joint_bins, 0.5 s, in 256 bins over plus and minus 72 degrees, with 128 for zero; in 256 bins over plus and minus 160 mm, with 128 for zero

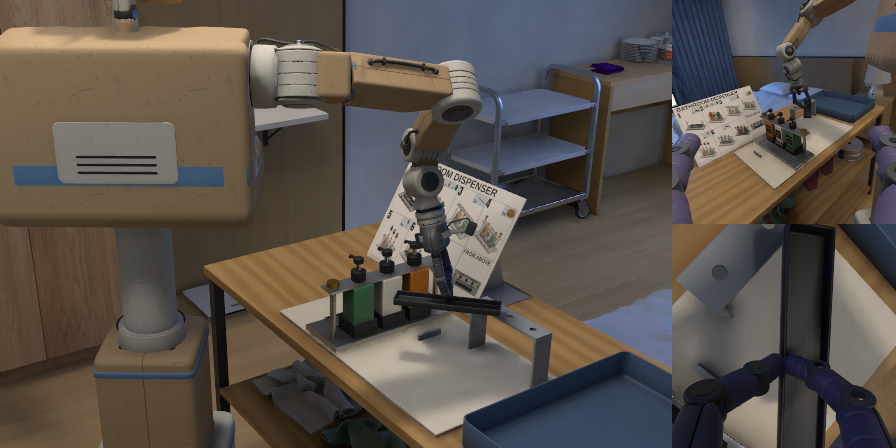R joints 70 73 -115 93 -64 -16 -53, 182 -568 983, -23 -23 -94, -95 28 16, 0, tips 0 -7 145, 0 6 146. L joints 41 43 -34 81 -77 48 107, 364 151 1261, -13 -99 -7, -99 14 -7, 126, tips 0 75 146, 0 -74 147. Torso joints 750. Base. Camera -1429 -368 1784, 93 2 -37, 2 -100 0

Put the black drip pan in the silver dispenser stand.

146 111 134 121 108 131 110 0 128 126 130 128 130 130 128 128 128 128 128 128 128 255 128 128 128 128 128 128 128 128 128 128
